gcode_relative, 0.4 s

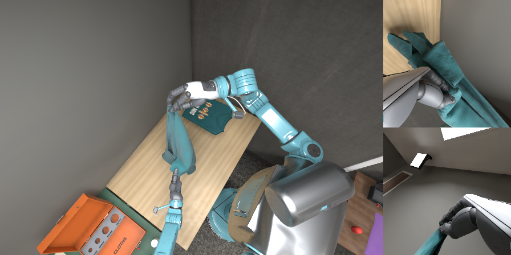R 490 0 904, 56 60 -58, 39 43 82, 0, tips 13 35 125, 21 48 125, 2 52 126. L 455 94 510, 30 -66 69, -37 58 72, 0, tips 16 -39 125, 21 -51 126, 4 -47 125. Base. Camera 279 205 1385, 25 -34 -91, -83 -55 -2

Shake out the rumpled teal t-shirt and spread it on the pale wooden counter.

T1 G91 G1 X0.8 Y-9.7 Z-4.9
T2 G91 G1 X0.7 Y11.1 Z10.8 A7.0 B-13.4 C0.7 S0.0
